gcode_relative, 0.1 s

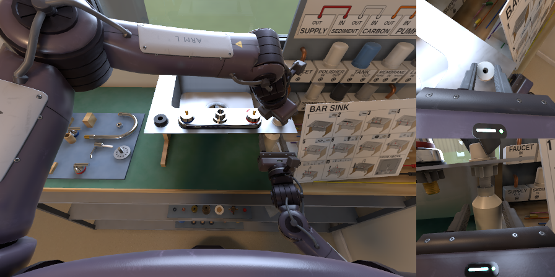R 508 -222 144, 100 -1 1, -1 -100 0, 58. L 515 -224 241, 27 -46 -85, -86 -50 0, 30. Base. Head 0 53. Camera 129 -2 647, 60 0 -80, 0 -100 0

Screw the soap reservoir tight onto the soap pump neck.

T1 G91 G1 X11.8 Y0.0 Z-0.1 A0.0 B0.0 C0.0 S57.3
T2 G91 G1 X0.0 Y0.0 Z0.0 A0.0 B0.0 C0.0 S0.1
